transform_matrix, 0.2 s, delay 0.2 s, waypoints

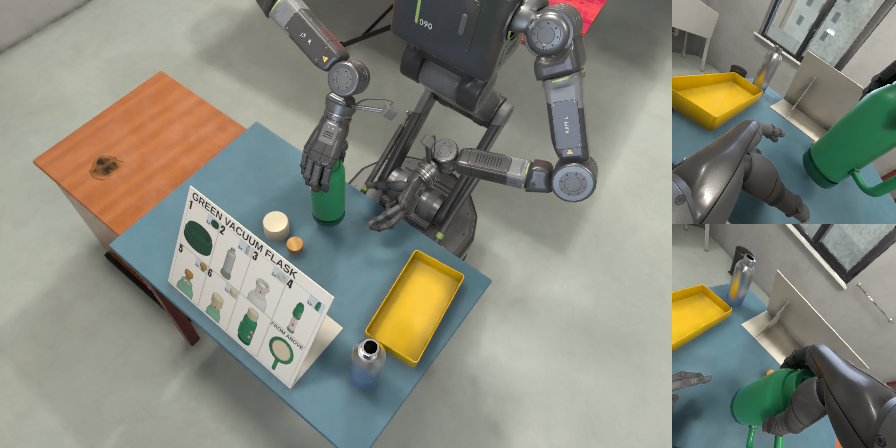R 473 -9 964, -2 -1 -100, 98 18 -3, 72, tips 15 0 125, 22 84 126, 5 89 126, -12 87 122, -27 84 109. L 395 63 816, 59 -72 -36, -77 -64 0, 96, tips 15 12 123, 24 -106 124, 6 -106 125, -10 -41 66, -22 -39 59. Base. Camera 1032 419 1926, -42 -30 -86, -62 79 2
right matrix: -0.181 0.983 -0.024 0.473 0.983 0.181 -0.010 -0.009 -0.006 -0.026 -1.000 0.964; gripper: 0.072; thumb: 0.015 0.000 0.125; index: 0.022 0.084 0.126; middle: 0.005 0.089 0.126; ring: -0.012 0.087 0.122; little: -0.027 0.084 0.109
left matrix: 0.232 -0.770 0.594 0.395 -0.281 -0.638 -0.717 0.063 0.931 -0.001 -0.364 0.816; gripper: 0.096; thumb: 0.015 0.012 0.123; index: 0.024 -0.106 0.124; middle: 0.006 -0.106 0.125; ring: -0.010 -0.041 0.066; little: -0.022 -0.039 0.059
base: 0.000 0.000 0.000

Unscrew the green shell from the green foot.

right matrix: 0.320 0.947 -0.043 0.479 0.947 -0.320 -0.008 -0.010 -0.022 -0.039 -0.999 0.955; gripper: 0.057; thumb: 0.015 0.042 0.120; index: 0.020 0.061 0.122; middle: 0.006 0.075 0.123; ring: -0.011 0.080 0.121
left matrix: 0.227 -0.773 0.593 0.395 -0.278 -0.635 -0.721 0.063 0.933 -0.002 -0.359 0.816; little: -0.021 -0.039 0.059
